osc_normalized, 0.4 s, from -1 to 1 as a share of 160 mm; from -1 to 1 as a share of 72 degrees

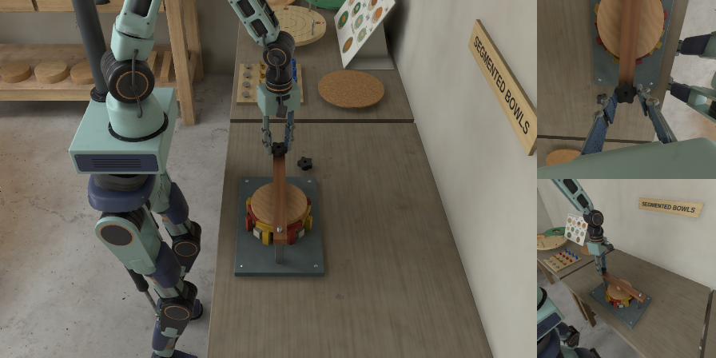R 384 17 167, 0 0 -100, -94 -33 0, 42. Base. Camera 366 -1033 1042, -1 72 -69, 100 0 0

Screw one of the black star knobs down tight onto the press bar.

[0.002, 0.015, -0.007, 0.003, 0.010, -0.703, 0.55, 0.000, 0.000, 0.000]
